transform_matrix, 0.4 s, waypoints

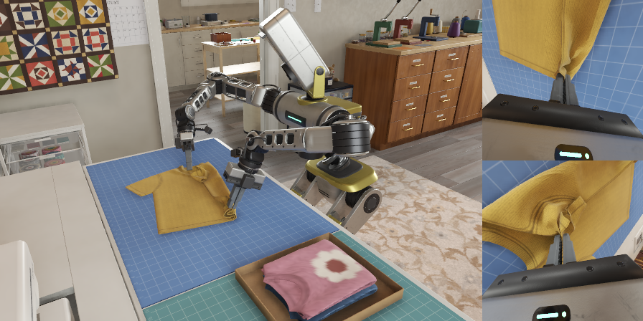R 440 -203 798, 21 54 -81, 31 75 58, 4. L 432 126 807, 40 -9 -91, -89 21 -41, 3. Base. Camera 865 993 1395, -43 -80 -42, -87 49 -3
right matrix: -0.927 0.310 0.213 0.440 0.376 0.753 0.539 -0.203 0.007 0.580 -0.815 0.798; gripper: 0.004
left matrix: -0.227 -0.886 0.404 0.432 -0.974 0.207 -0.092 0.126 -0.002 -0.414 -0.910 0.807; gripper: 0.003
base: 0.000 0.000 0.000

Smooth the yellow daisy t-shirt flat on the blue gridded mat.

right matrix: -0.879 0.425 0.218 0.429 0.477 0.772 0.420 -0.196 0.010 0.473 -0.881 0.826; gripper: 0.005
left matrix: -0.226 -0.897 0.379 0.425 -0.974 0.209 -0.085 0.130 -0.003 -0.388 -0.922 0.820; gripper: 0.000
